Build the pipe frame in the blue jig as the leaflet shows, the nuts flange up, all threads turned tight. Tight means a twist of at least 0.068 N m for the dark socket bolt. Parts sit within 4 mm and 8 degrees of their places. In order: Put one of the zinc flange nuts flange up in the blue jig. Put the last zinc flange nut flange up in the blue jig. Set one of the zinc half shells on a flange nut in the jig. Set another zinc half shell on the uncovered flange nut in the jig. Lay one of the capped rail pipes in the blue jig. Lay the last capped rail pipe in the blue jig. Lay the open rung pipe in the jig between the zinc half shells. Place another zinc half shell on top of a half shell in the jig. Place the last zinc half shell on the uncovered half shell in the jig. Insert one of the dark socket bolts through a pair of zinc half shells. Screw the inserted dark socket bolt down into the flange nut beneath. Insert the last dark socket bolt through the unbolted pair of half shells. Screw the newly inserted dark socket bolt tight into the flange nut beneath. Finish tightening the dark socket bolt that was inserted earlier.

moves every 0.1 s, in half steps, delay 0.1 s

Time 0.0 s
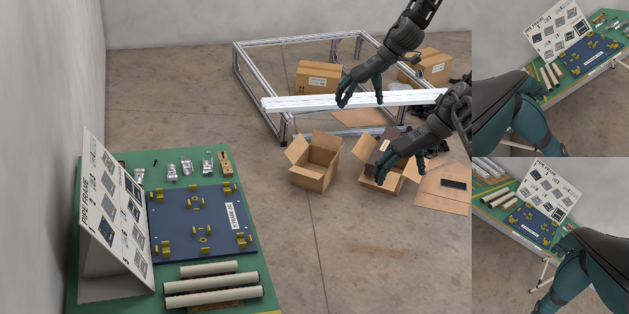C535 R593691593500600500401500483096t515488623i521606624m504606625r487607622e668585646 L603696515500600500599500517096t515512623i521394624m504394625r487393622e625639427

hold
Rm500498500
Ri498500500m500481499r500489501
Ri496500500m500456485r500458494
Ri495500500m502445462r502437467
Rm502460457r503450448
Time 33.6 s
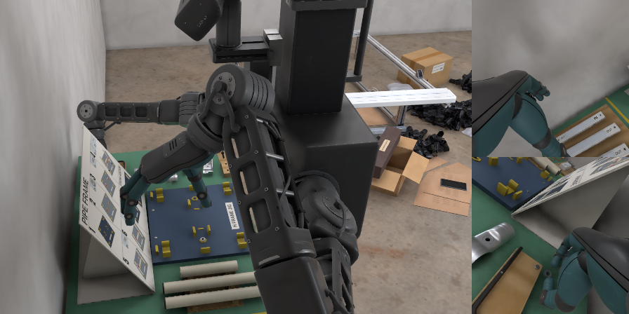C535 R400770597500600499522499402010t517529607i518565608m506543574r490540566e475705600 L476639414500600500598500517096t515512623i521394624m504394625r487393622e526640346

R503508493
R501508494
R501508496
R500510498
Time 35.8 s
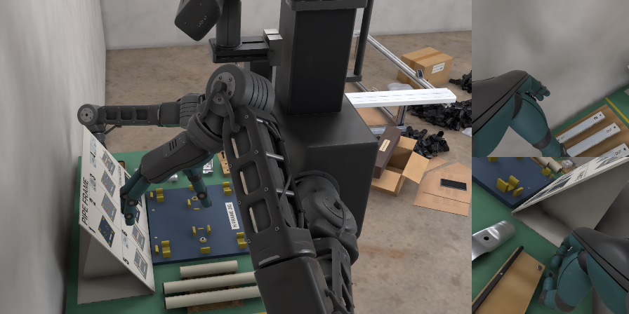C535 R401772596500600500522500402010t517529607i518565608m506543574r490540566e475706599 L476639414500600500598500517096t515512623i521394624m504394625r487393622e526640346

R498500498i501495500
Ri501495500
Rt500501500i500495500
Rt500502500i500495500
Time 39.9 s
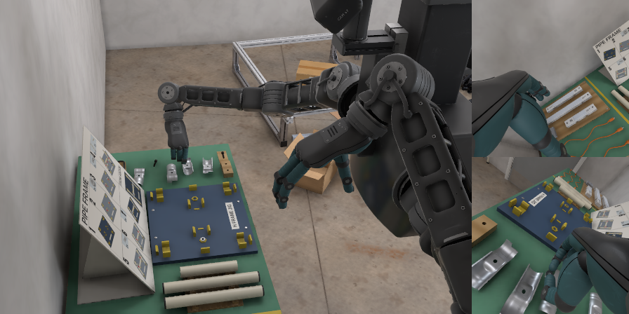C535 R460760612500600500521500402001t517534606i518557608m507543566r490541559e536703614 L533639425500600500599500516096t515512623i521394624m504394625r487393622e583640357

hold
hold
hold
hold
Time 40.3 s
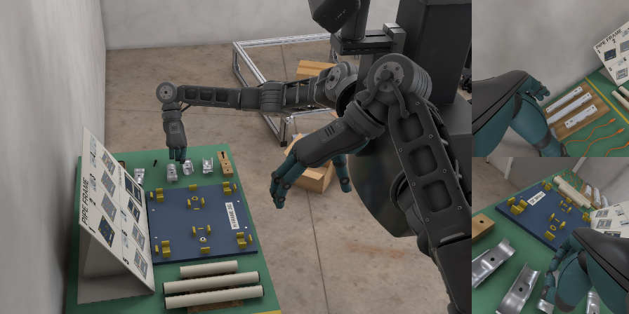C535 R460760612500600500521500402001t517534606i518557608m507543566r490541559e536703614 L533639425500600500599500516096t515512623i521394624m504394625r487393622e583640357

hold
R504494491
R507486482500506500500
R508488476500526500500
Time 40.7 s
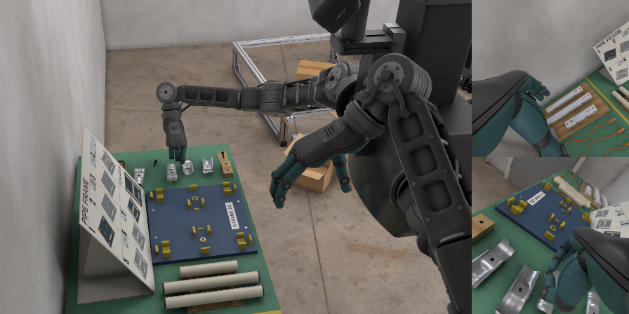C535 R460759611500600500521500402001t517534606i518557608m507543566r490541559e537703615 L533639425500600500599500516096t515512623i521394624m504394625r487393622e583640357

R510496474500548502500
R514502465498562502500
R518502454498570502500
R519500448498572502500
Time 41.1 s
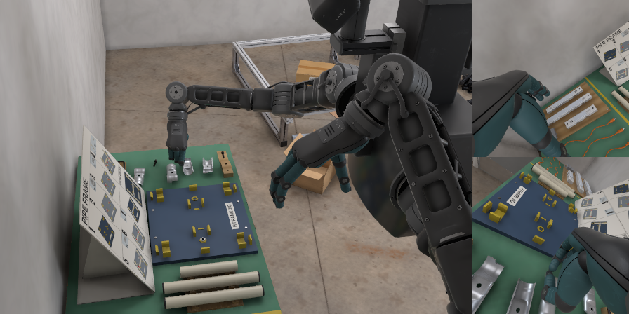C535 R463758604499600500481500402001t517534606i518557608m507543566r490541559e552708619 L533639425500600500599500516096t515512623i521394624m504394625r487393622e583640357

R521500447498572502500
R521500447498572502500
R521502447498572502500e578532484
R519502448498570502500e570536473
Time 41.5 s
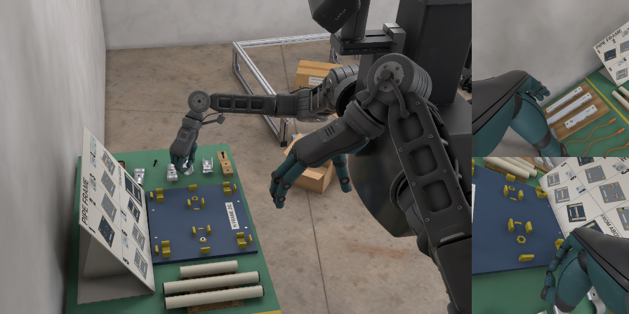C535 R467758595499600501440500420001t517534606i518557608m507543566r490541559e570713619 L533639425500600500599500516096t515512623i521394624m504394625r487393622e583640357

R519502448498570502500e563538466
R519500448498572502500e553540458
R519500448498572502500e545548445
R516500452498570502500e535552433
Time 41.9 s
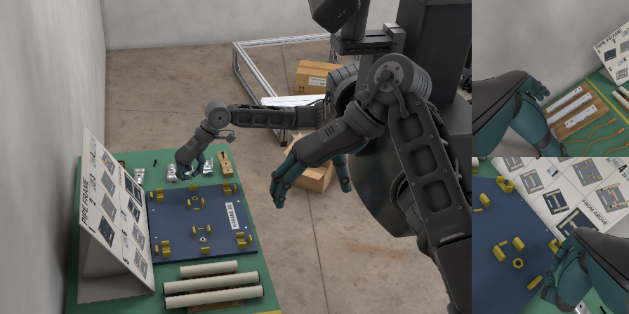C535 R471758585498600501409499458001t517534606i518557608m507543566r490541559e581721610 L533639425500600500599500516096t515512623i521394624m504394625r487393622e583640357

R513504461498566500500
R509518470500548500500
R508534476500526500500
R506540487
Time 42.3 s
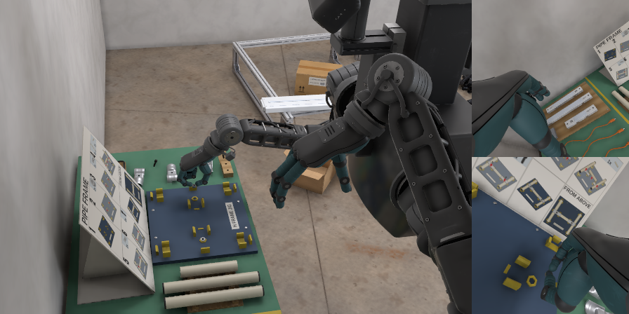C535 R473761578498600501400498496001t517534606i518557608m507543566r490541559e585729598 L533639425500600500599500516096t515512623i521394624m504394625r487393622e583640357

R504538497502502500500
R500524502
hold
Ri501496498m500501500
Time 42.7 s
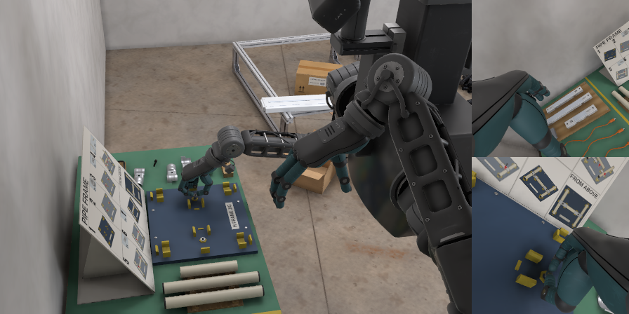C535 R474767577498600502400498498001t517534606i518557608m507543566r490541559e586730596 L533639425500600500599500516096t515512623i521394624m504394625r487393622e583640357

hold
hold
R500502500500502502500
R498506500
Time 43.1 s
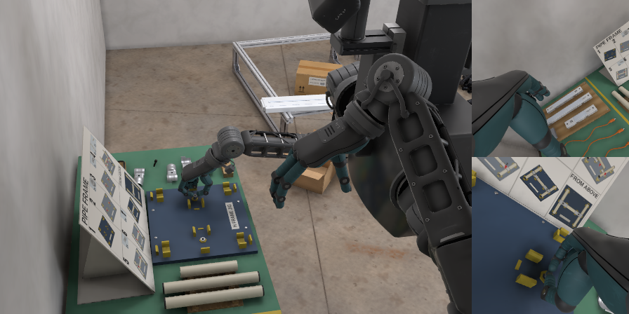C535 R474767577498600502400498498002t517534606i519556608m507544566r490541559e587730596 L533639425500600500599500516096t515512623i521394624m504394625r487393622e583640357

R498508498500502502500
R498508498
R498508500
R500508500
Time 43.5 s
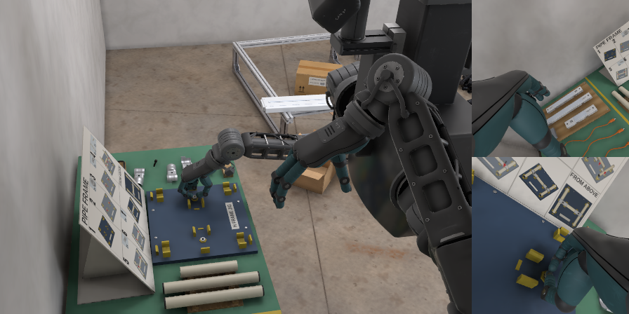C535 R473769577497600502400497499002t517534606i519556608m507544566r490541559e587731595 L533639425500600500599500516096t515512623i521394624m504394625r487393622e583640357

hold
R500498500
hold
hold
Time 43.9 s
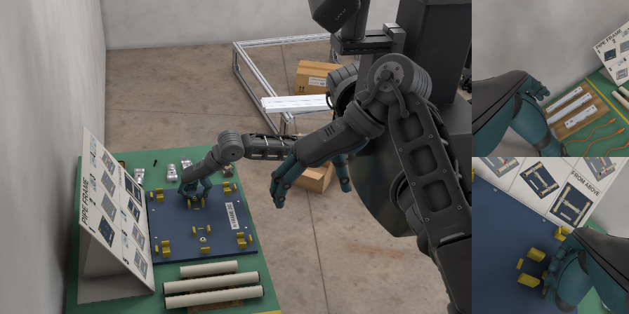C535 R473769577497600502400497499001t517534607i519556608m507544566r490541559e587731595 L533639425500600500599500516096t515512623i521394624m504394625r487393622e583640357

hold
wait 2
R500494500
R500490500
hold
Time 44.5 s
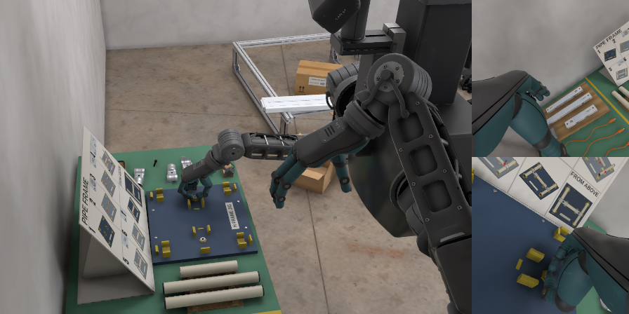C535 R473768577497600503400497499001t517534607i519556608m507544566r490541559e587731596 L533639425500600500599500516096t515512623i521394624m504394625r487393622e583640357

hold
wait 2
R500502500500504500500
R498504500500508498500
R500504498500508498500
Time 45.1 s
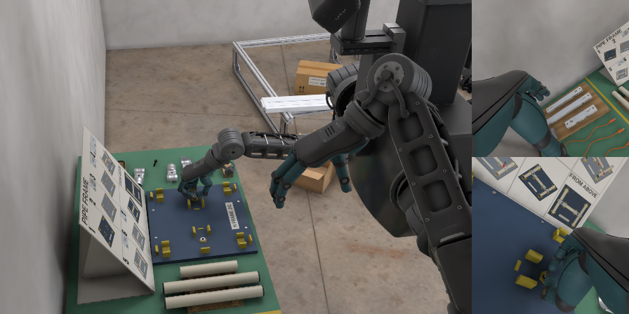C535 R473768577497600503400497501001t517534607i519556608m507544566r490541559e587731595 L533639425500600500599500516096t515512623i521394624m504394625r487393622e583640357

R500506500502506498500
R500506500
R500506500
R500500500
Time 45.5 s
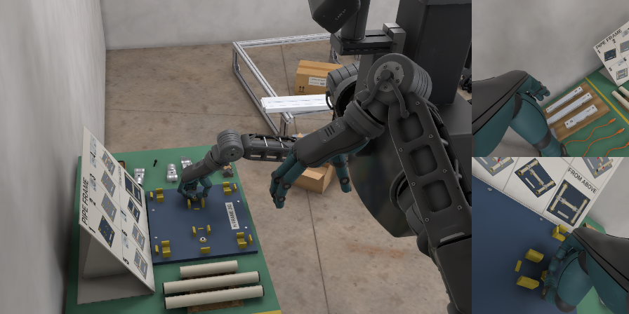C535 R473769577499600503400499505002t517534607i519556608m507544566r490541559e586732593 L533639425500600500599500516096t515512623i521394624m504394625r487393622e583640357

hold
hold
hold
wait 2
R500494500
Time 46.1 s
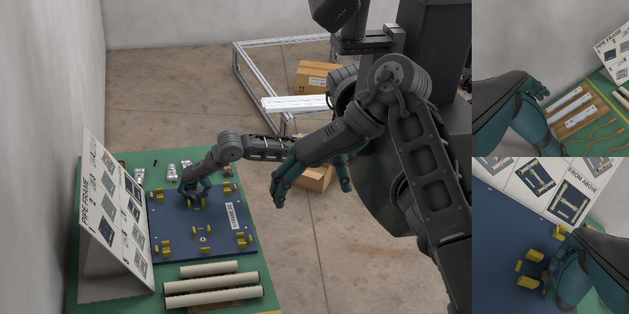C535 R473769577499600503400499505002t517534607i519556608m507544566r490541559e586732594 L533639425500600500599500516096t515512623i521394624m504394625r487393622e583640357

R500490500
hold
hold
hold
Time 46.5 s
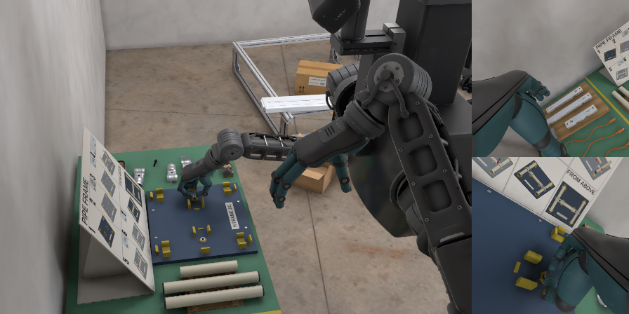C535 R473768577499600503400498505002t517534607i519556608m507544566r490541559e586732594 L533639425500600500599500516096t515512623i521394624m504394625r487393622e583640357

R500502500
R500506500500500502500
R500508500
R500510500
R500506500
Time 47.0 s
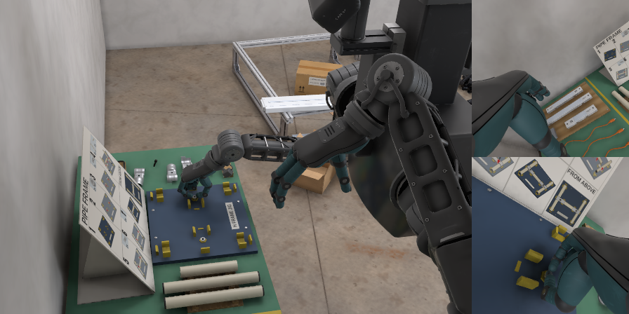C535 R473769577498600503400498505002t517534607i519556608m507544566r490541559e587732593 L533639425500600500599500516096t515512623i521394624m504394625r487393622e583640357

R500500500
hold
hold
hold
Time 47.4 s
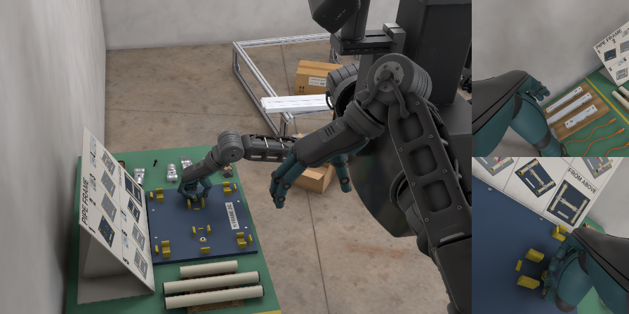C535 R473769577498600503400498505002t517534607i519556608m507544566r490541559e587732593 L533639425500600500599500516096t515512623i521394624m504394625r487393622e583640357

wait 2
Ri500497499
Rt500501499i500499499
Rt500499500i500501500
Rt500497500i500503500
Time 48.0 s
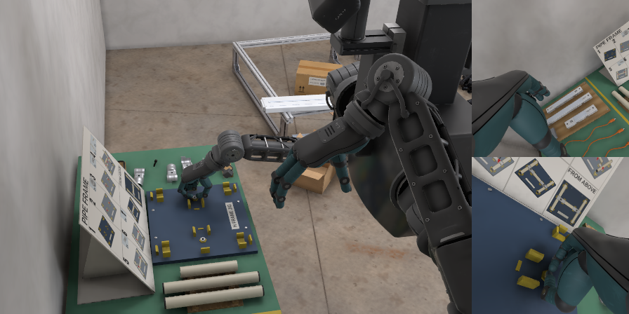C535 R473769577498600503400498505002t517533606i519557608m507544566r490541559e587732593 L533639425500600500599500516096t515512623i521394624m504394625r487393622e583640357

Rt500495500i500505500
Ri499507500m500500503r500499502
Rt500499500m500499505r500499504
Rm500500505r500499505
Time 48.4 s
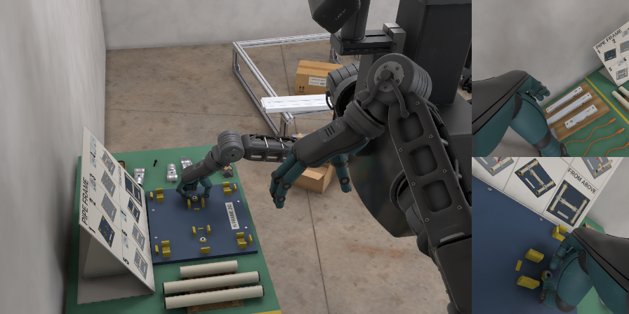C535 R473769577498600503400498505010t517529606i518563608m507544569r490540561e587732593 L533639425500600500599500516096t515512623i521394624m504394625r487393622e583640357

Rm500500504r500500504
Rm500500503
hold
Rr500500501
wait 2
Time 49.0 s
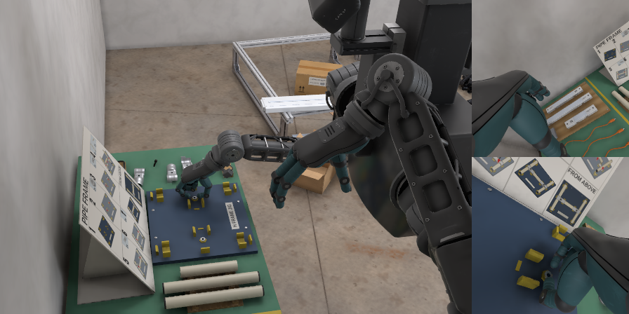C535 R473769577498600503400498505009t517530607i518564608m507544574r490540566e587732593 L533639425500600500599500516096t515512623i521394624m504394625r487393622e583640357

R500486500
R500468500
R498446500
R500436500
R500442500
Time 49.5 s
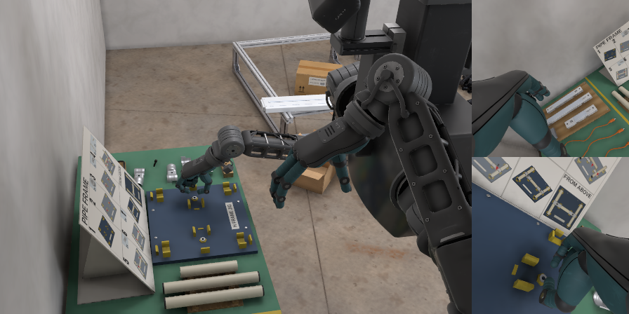C535 R473760577498600503400497505009t517530607i518564608m507544574r490540566e585731595 L533639425500600500599500516096t515512623i521394624m504394625r487393622e583640357

R500460500
R500480500
hold
hold
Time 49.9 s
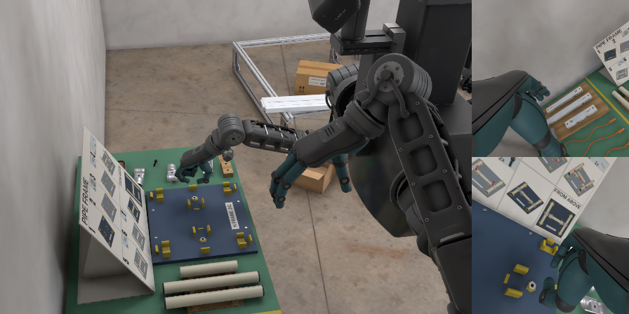C535 R473754577498600503400498505009t517530607i518564608m507544574r490540566e583731596 L533639425500600500599500516096t515512623i521394624m504394625r487393622e583640357

hold
Rt500499501i499501502
Rt501493509i498509511
Rt501480517i497525517
Rt500470516i498533513
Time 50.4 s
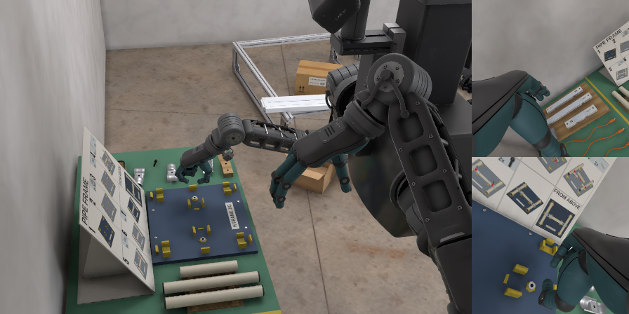C535 R473754577498600503400498505032t518516620i514583624m507544574r490540566e583731596 L533639425500600500599500516096t515512623i521394624m504394625r487393622e583640357

Rt499471508i500526504
Rt498478500i501514498
Rt498488498i501506498
Rt498494498
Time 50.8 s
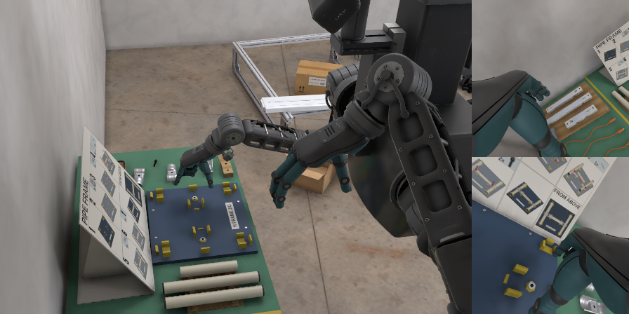C535 R473754577498600503400498505067t516490624i515601625m507544574r490540566e583731596 L533639425500600500599500516096t515512623i521394624m504394625r487393622e583640357

hold
R499496506t499513501i499489500
R497490517t500515502
R491488538500496498500t500513501i500489500
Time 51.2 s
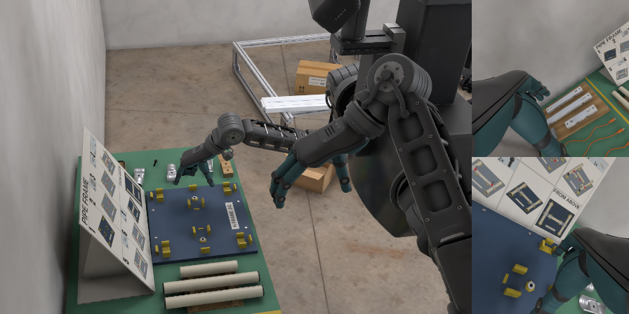C535 R473754578498600503400498504056t515497624i515592626m507544574r490540566e583730597 L533639425500600500599500516096t515512623i521394624m504394625r487393622e583640357

R485492564498490498500i500490499
R481496587498486498500i500488500
R481498601498486498500i500488500
R480500605498486498500t500503498i500495500
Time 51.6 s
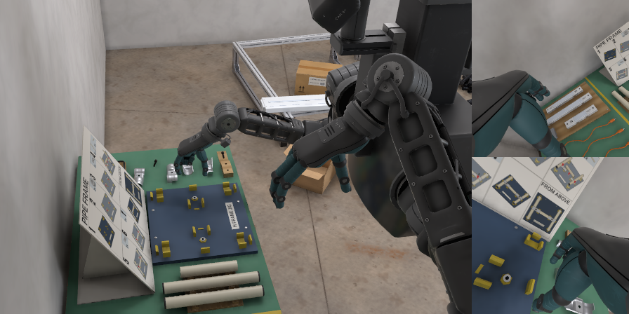C535 R470752594499600502400499496042t515504625i515579625m507544574r490540566e581726605 L533639425500600500599500516096t515512623i521394624m504394625r487393622e583640357

R480500605498486498500t500510499i500497500
R479504601500484498500t500512500
R482508591500484498500t500502500i501497500
R486522572500488498500t500503500i501493499m500500498r500500498
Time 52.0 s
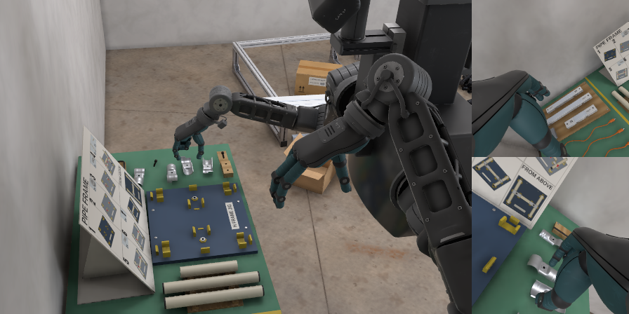C535 R466753616500600500401500484032t515513624i515575625m507544574r490540566e578719613 L533639425500600500599500516096t515512623i521394624m504394625r487393622e583640357

R490540548t500504500i501500500m499500500r500500501
R495548527i500502500r500500501
R498542511t500502500i500501500m500500501r500500501
R500528502t500501500i499501500m500500501
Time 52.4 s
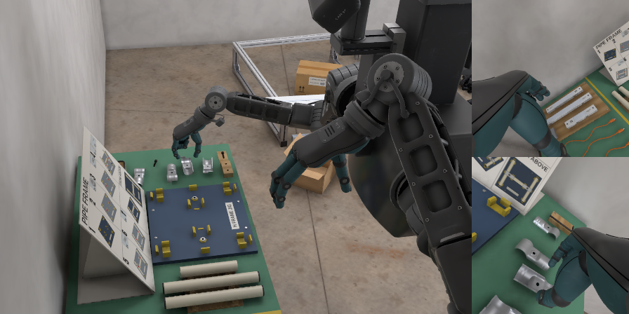C535 R465761621501600500401500483027t515517624i516575625m506544574r490540566e576719613 L533639425500600500599500516096t515512623i521394624m504394625r487393622e583640357

R500514500t500501500
hold
hold
hold
R502510498
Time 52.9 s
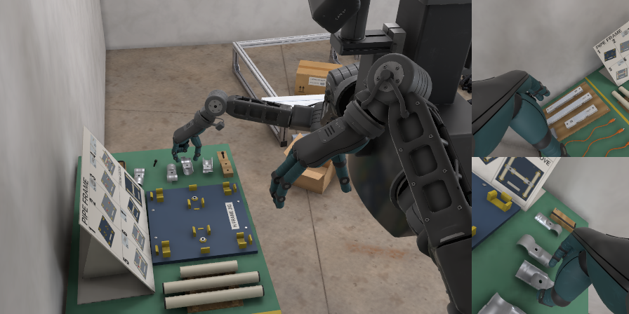C535 R465763621500600500401500483027t515518624i515575625m506543574r490540566e576720612 L533639425500600500599500516096t515512623i521394624m504394625r487393622e583640357

R502520498
R502526498
R500522500
R498514500500498500500
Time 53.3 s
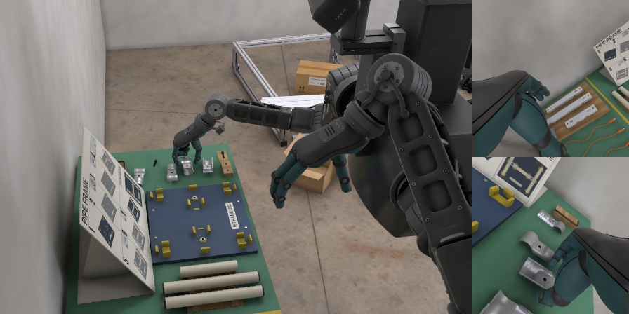C535 R465767620500600500401500483027t515518624i515575625m506543574r490540566e576721611 L533639425500600500599500516096t515512623i521394624m504394625r487393622e583640357

hold
hold
hold
Rt500505500i500496500
hold
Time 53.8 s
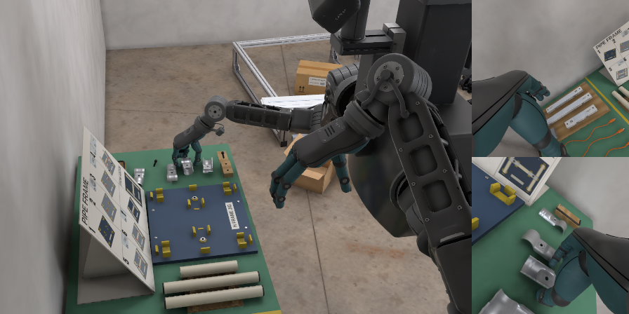C535 R465768620500600500402500482025t515519624i515575625m506543574r490540566e576721611 L533639425500600500599500516096t515512623i521394624m504394625r487393622e583640357

Ri500496500
Rt500504500i500496500
Rt500504500i500496500
Rt500504500i500496500
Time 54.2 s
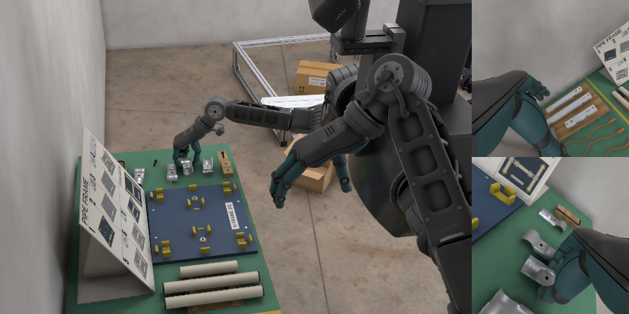C535 R465768620500600500402500482017t515524624i515570625m506543574r490540566e576721611 L533639425500600500599500516096t515512623i521394624m504394625r487393622e583640357

Rt500501500i500496500
Rt500503499i500497499
Rt500508498i501492498m500500498r500500498
Rt501514497i502488497m500500497r500500497
Rt501514497i502487497m500500497r500500497
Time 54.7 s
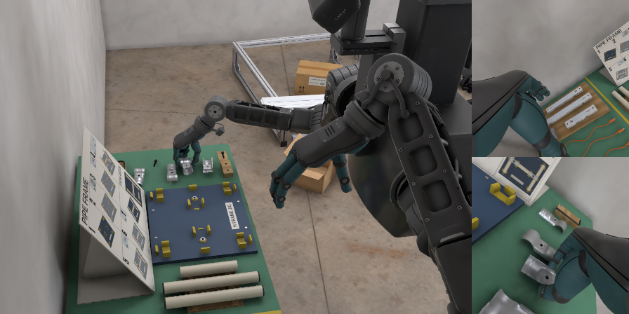C535 R465768620500600500402500482015t515526624i516568625m506544573r490540564e576721611 L533639425500600500599500516096t515512623i521394624m504394625r487393622e583640357

Rm500500497r500500497
Ri501487497m500500497r500500497
Rm500500497r500500497
Rm500500497r500500497
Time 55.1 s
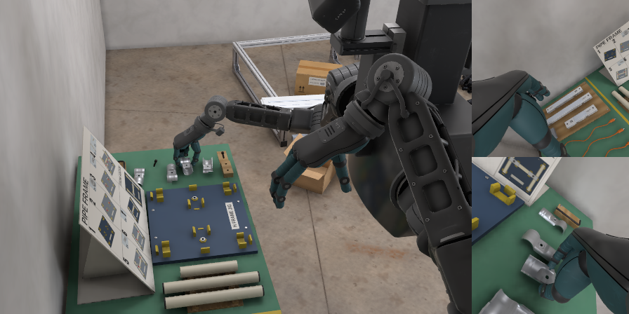C535 R465768620500600500402500482015t515526624i516568625m506544568r490540560e576721611 L533639425500600500599500516096t515512623i521394624m504394625r487393622e583640357

hold
Rm500500497r500501497
hold
R500492500m500500497
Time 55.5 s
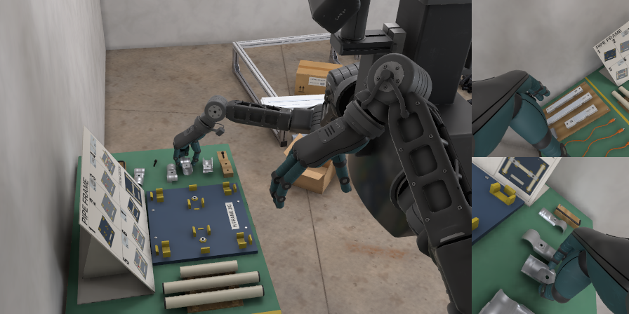C535 R465768620500600500402500482015t515526624i515568625m506544565r490541557e576721611 L533639425500600500599500516096t515512623i521394624m504394625r487393622e583640357

R500476500m500501498r500501499
R503454491
R506436479
R510438452
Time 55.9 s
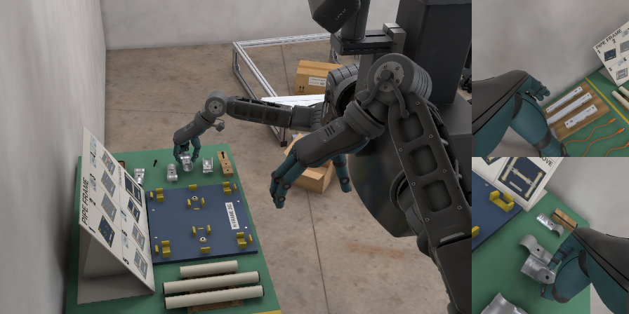C535 R465760619500600500402500482015t515526624i515568625m506545563r490542556e577719613 L533639425500600500599500516096t515512623i521394624m504394625r487393622e583640357

R517460422
R522484398498502500500
R527498388e523526468
R525500388e518528464
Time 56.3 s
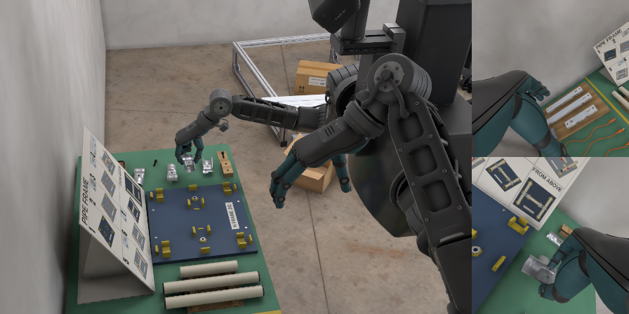C535 R470755598500600500401500483015t515526624i515568625m506545563r490542556e581722609 L533639425500600500599500516096t515512623i521394624m504394625r487393622e583640357

R523500390
R521504399
R519514413
R513524439
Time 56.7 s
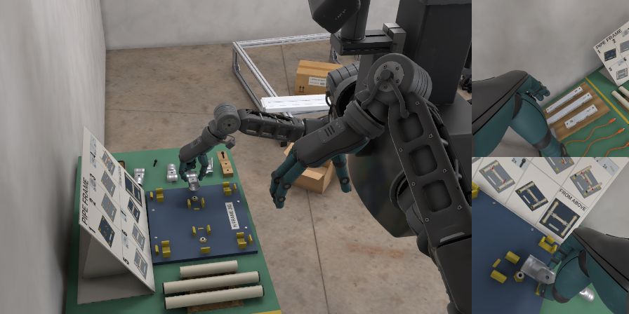C535 R473756580500600500401500483015t515526624i515568625m506545563r490542556e583727603 L533639425500600500599500516096t515512623i521394624m504394625r487393622e583640357

R509530468
R502526487
R500514498
hold
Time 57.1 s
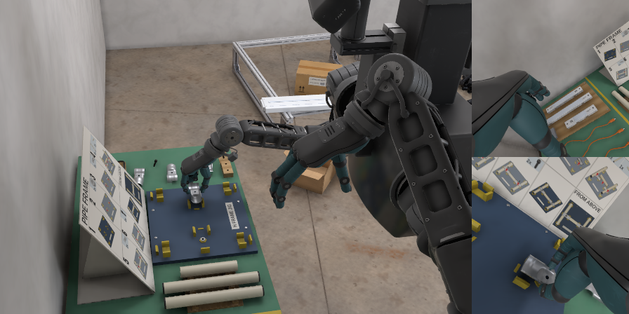C535 R474761576500600500401500483015t515526624i515568625m506545563r490542556e584728601 L533639425500600500599500516096t515512623i521394624m504394625r487393622e583640357

hold
R500508502
R500516502
R500518500
R498514500
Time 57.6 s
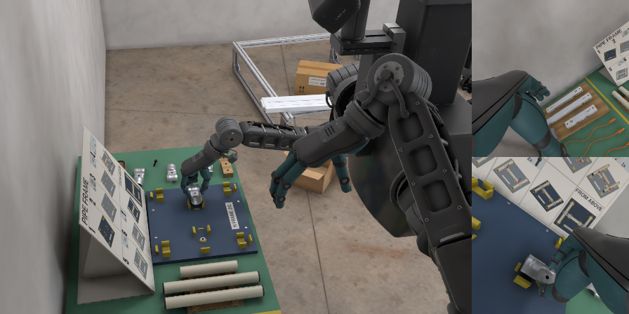C535 R474763576500600500401500483015t515526624i515568625m506545563r490542556e585728600 L533639425500600500599500516096t515512623i521394624m504394625r487393622e583640357

R498510500
R500510500
hold
hold
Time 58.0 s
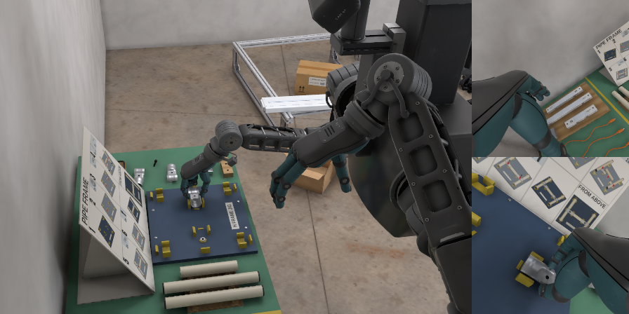C535 R474765576500600500401500483015t515526624i515568625m506545563r490542556e585729600 L533639425500600500599500516096t515512623i521394624m504394625r487393622e583640357

hold
R498500500t501510498i501490498r500501500
Rt500503499i500497499r500501500
R500500500t500499500i500501500r500499500
Rt500497500i500503500r500499500
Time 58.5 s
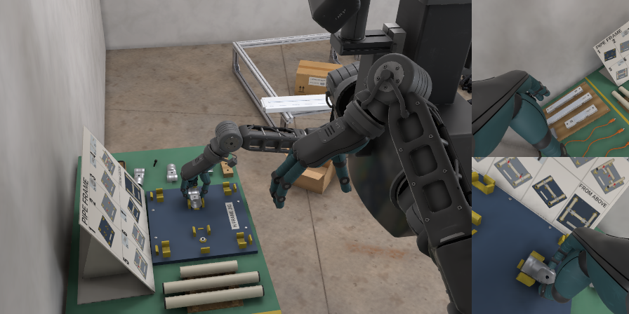C535 R474765576500600500401500483017t515525624i515569625m506545563r490543556e585729600 L533639425500600500599500516096t515512623i521394624m504394625r487393622e583640357

Rt500495500i500505500
Rt500493500i500507500m500499505r500499504
Rt500495500i500505500m500500506r500499505
Ri500502500m500500506r500500506
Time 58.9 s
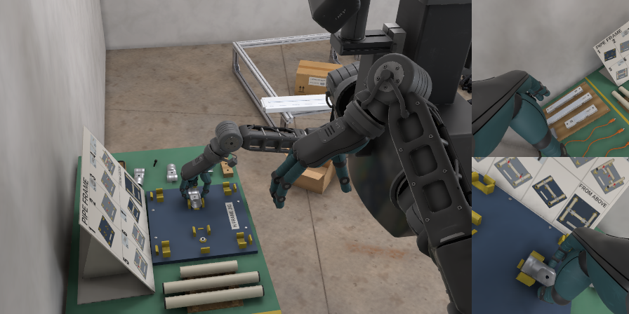C535 R474765576500600500401500483025t515519624i515575625m506544566r490541558e585729600 L533639425500600500599500516096t515512623i521394624m504394625r487393622e583640357

Rm500500506r500499506
hold
Rm500500503
Rr500500501
